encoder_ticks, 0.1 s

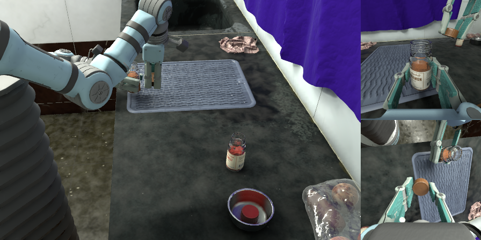R joints 39 4 83 18 -112 -120, 502 -182 132, 17 23 -96, 78 56 27, 37. L joints 31 -10 36 83 -50 71, 533 -70 61, 49 -85 -21, -87 -50 0, 41. Torso joints 391. Camera -118 -771 647, 62 49 -62, 62 -78 0
2492,2091,2995,2252,776,679,37,2400,1934,2462,2998,1481,2857,41,391

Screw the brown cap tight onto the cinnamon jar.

2539,2001,2949,2179,778,551,0,2398,1935,2464,2997,1480,2859,31,391
